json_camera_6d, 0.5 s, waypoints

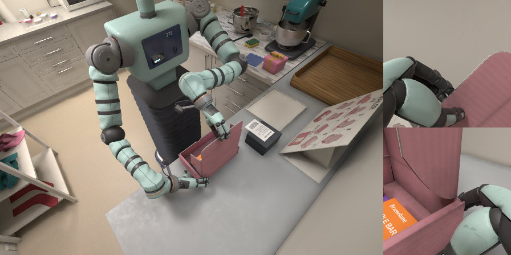R 19 209 767, 35 -6 94, 91 26 -32, 81, tips 13 -10 103, 18 89 104, 3 89 105. L 97 31 608, 32 79 52, -54 -30 79, 13, tips 13 -27 104, 18 -53 106, 4 -52 105. Base. Camera 1676, -7 -60 -79
{"right": {"position": [0.019, 0.209, 0.767], "rotation": [0.224, -0.963, -0.149, 0.911, 0.261, -0.319], "gripper": 0.081, "thumb": [0.013, -0.010, 0.103], "index": [0.018, 0.089, 0.104], "middle": [0.003, 0.089, 0.105]}, "left": {"position": [0.097, 0.031, 0.608], "rotation": [-0.778, 0.533, -0.333, -0.541, -0.298, 0.787], "gripper": 0.013, "thumb": [0.013, -0.027, 0.104], "index": [0.018, -0.053, 0.106], "middle": [0.004, -0.052, 0.105]}, "base": [0.000, 0.000, 0.000]}

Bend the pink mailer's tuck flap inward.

{"right": {"position": [0.019, 0.209, 0.767], "rotation": [0.224, -0.963, -0.149, 0.911, 0.261, -0.319], "gripper": 0.081, "thumb": [0.013, -0.010, 0.103], "index": [0.018, 0.089, 0.104], "middle": [0.003, 0.089, 0.105]}, "left": {"position": [0.097, 0.031, 0.609], "rotation": [-0.778, 0.533, -0.333, -0.541, -0.298, 0.787], "gripper": 0.000, "thumb": [0.013, -0.035, 0.105], "index": [0.018, -0.042, 0.106], "middle": [0.004, -0.043, 0.106]}, "base": [0.000, 0.000, 0.000]}
